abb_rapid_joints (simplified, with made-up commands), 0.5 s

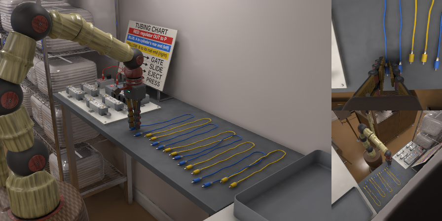R joints -10 -12 32 100 0 59 7, 482 79 34, 1 0 -100, 4 -100 0, 11. Torso joints 42. Camera -170 -1027 635, 54 75 -39, 81 -59 0
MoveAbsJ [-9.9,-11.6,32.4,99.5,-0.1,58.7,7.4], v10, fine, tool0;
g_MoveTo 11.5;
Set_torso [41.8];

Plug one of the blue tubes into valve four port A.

MoveAbsJ [-15.8,-15.2,27.8,96.2,-3.2,59.2,14.7], v300, fine, tool0;
g_MoveTo 6.9;
